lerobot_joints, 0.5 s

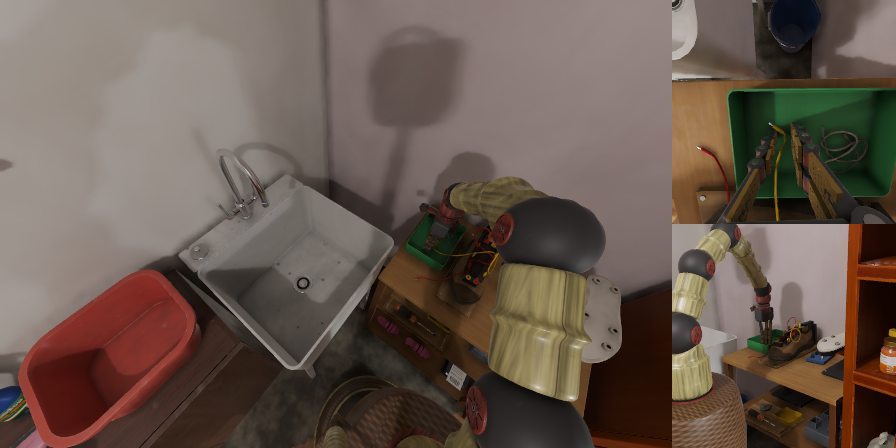R joints -23 34 20 80 0 45 112, 643 256 32, 1 0 -100, 100 2 1, 22. Torso joints 160. Base. Head 39 54. Camera 36 241 841, 46 37 -81, 62 -78 0
{"j1.pos": -22.8, "j2.pos": 34.4, "j3.pos": 19.8, "j4.pos": 80.1, "j5.pos": -0.4, "j6.pos": 45.2, "j7.pos": 111.8, "grip.pos": 17, "t1.pos": 159.5, "forward.pos": 0.0, "left.pos": 0.0, "turn_left.pos": 0.0, "pan.pos": 38.6, "tilt.pos": 53.9}

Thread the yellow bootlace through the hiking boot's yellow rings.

{"j1.pos": -22.4, "j2.pos": 33.2, "j3.pos": 19.5, "j4.pos": 80.6, "j5.pos": -0.4, "j6.pos": 46.1, "j7.pos": 111.3, "grip.pos": 17, "t1.pos": 159.5, "forward.pos": -0.1, "left.pos": 0.1, "turn_left.pos": 0.0, "pan.pos": 38.5, "tilt.pos": 53.9}
